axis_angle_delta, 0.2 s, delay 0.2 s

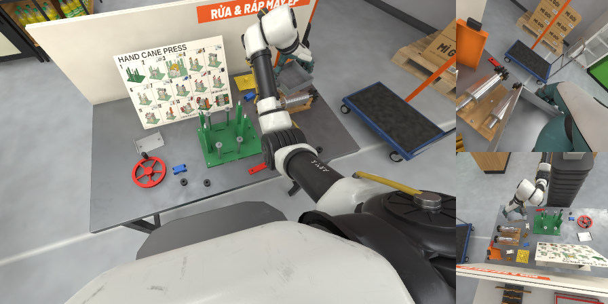R 561 -370 254, 4 0 -100, 21 -98 1, 96, tips 15 -14 122, 21 108 123, 4 108 124, -13 109 120, -28 102 103. Base. Camera 58 -19 716, 47 -12 -88, -25 -97 0

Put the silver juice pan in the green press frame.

position: -0.1 0.0 0.1; gripper: 9.2; thumb: -0.1 4.9 0.2; index: -0.1 -2.7 0.5; middle: 0.0 -1.7 0.2; ring: 0.1 -0.8 0.2
base: -3.8 -5.7 8.8
